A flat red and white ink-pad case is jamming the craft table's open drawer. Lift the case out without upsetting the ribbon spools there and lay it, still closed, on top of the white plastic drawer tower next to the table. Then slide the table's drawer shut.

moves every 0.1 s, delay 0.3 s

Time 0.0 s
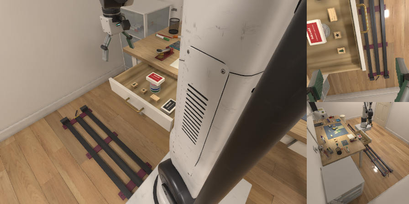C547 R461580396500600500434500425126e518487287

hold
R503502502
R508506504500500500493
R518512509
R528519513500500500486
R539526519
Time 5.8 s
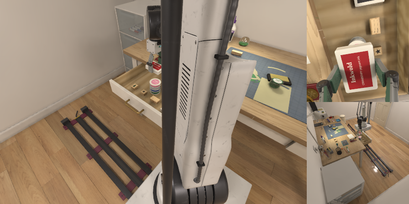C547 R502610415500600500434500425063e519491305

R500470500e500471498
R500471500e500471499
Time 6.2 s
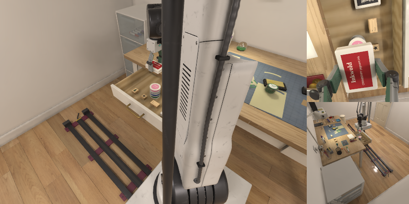C547 R502608415500600500434500425063e519490305

R500472500e500471499
R500471500e500471499
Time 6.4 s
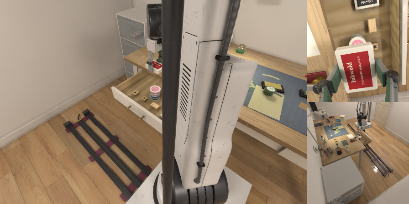C547 R502608415500600500434500425063e519490305

R500471500e500471499
R500471500e500471499
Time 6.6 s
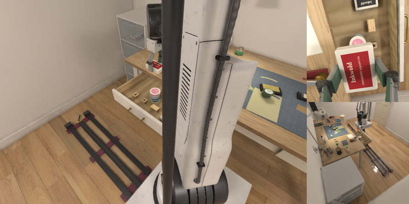C547 R502608415500600500434500425063e519490305

R500471500e500471499
R500471500e500471499
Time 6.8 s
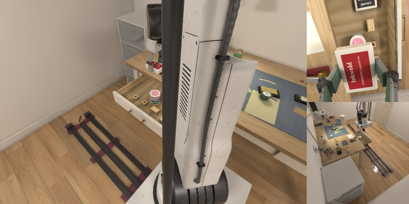C547 R502608415500600500434500425063e519490305

R500473500e500471500
R500478500e500472503
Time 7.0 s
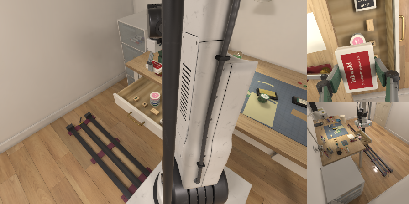C547 R502608415500600500434500425063e519490305

R500485500e500480503
hold
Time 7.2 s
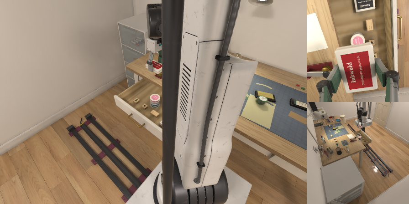C547 R502608415500600500434500425063e519490305

hold
hold
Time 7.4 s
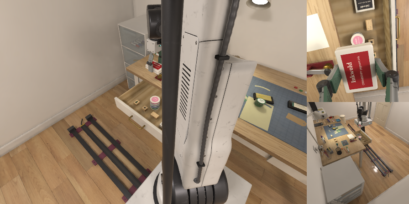C547 R502610415500600500434500425063e519491305

hold
B502500499
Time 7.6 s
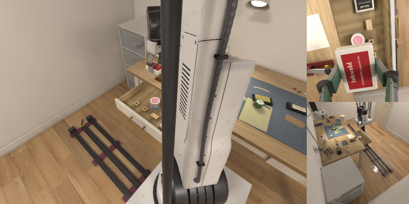C547 R502610415500600500434500425063e519491306

B505500497
B509500495
B513500493
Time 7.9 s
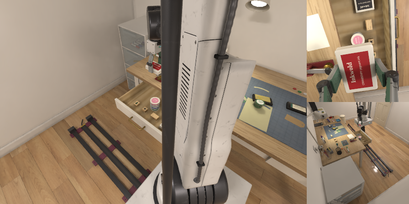C547 R502610415500600500434500425063e519491306

R500500500 B518500490
B522500487
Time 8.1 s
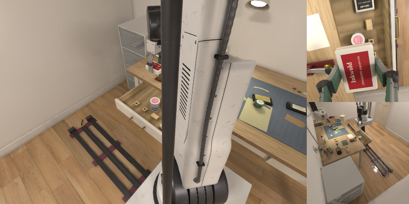C547 R502610415500600500434500425063e519491306

B526501485
B530501483
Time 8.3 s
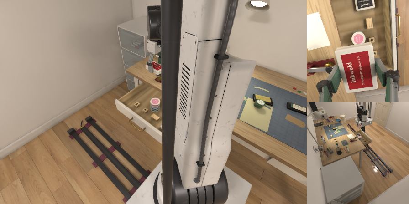C547 R501610415500600500434500425063e518491306

B534501481
B538502479
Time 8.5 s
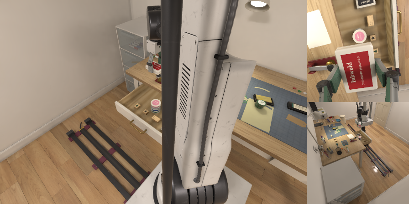C547 R502610415500600500434500425063e518491306

B541503477
B545504475
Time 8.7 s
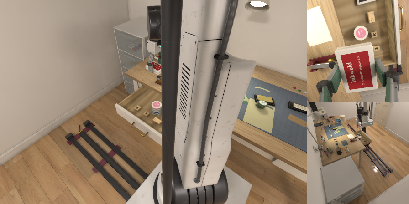C547 R502610415500600500434500425063e518491307

B549505473
B553507472
